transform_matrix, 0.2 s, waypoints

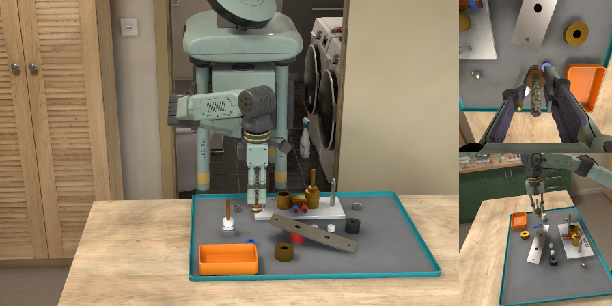R 786 4 138, -1 0 -100, 100 0 -1, 26. Base. Camera 2307 -104 879, -92 2 -38, 3 100 0
matrix: -0.002 1.000 -0.009 0.786 1.000 0.002 0.005 0.004 0.005 -0.009 -1.000 0.138; gripper: 0.026
base: 0.000 0.000 0.000

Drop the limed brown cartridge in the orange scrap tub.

matrix: -0.013 1.000 0.004 0.865 1.000 0.013 0.000 -0.039 0.000 0.004 -1.000 0.128; gripper: 0.000
